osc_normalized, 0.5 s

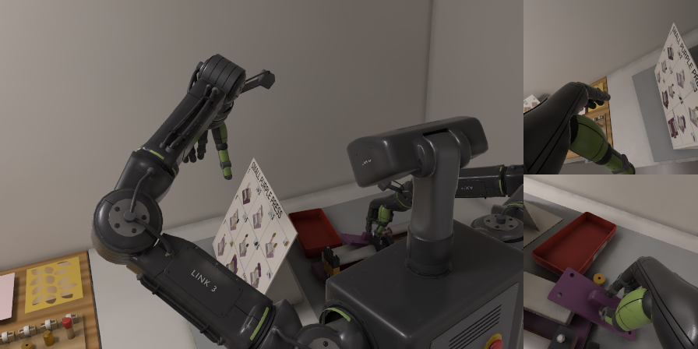R 504 -374 73, 6 40 -91, 96 -26 -5, 4, tips 15 32 124, 16 57 126, 6 44 65, -9 41 57, -21 40 52. L 456 117 469, 0 0 -100, -100 0 0, 96, tips 15 12 123, 21 -106 124, 4 -106 125, -13 -107 122, -28 -104 102. Base. Camera -400 550 912, 75 -48 -45, -57 -82 -8

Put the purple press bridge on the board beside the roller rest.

[0.002, 0.019, 0.149, -0.113, 0.018, 0.001, 1.00, 0.000, 0.000, 0.000, 0.000, 0.000, 0.000, 0.000, 0.007, -0.008, -0.003, 0.015, -0.007, -0.002, 0.006, -0.004, 0.000, 0.000, 0.000, 0.000, 0.000, 0.000, -1.00, 0.000, 0.000, 0.000, 0.000, 0.000, 0.000, 0.000, 0.000, 0.000, 0.000, 0.000, 0.000, 0.000, 0.000, 0.000, 0.000, 0.000, 0.000]
